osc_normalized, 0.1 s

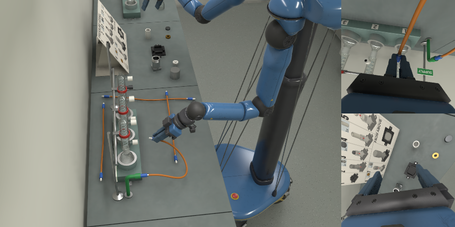R 491 -666 1083, 37 -10 -92, -80 -54 -25, 94. L 550 266 981, 72 -7 -70, 9 100 0, 13. Base. Camera 643 1377 2213, -10 -71 -70, -99 12 1

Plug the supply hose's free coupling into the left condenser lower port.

[0.000, 0.000, 0.000, 0.000, 0.000, 0.000, -1.00, 0.028, 0.010, 0.013, -0.005, 0.001, 0.032, 0.99, 0.000, 0.000, 0.000]
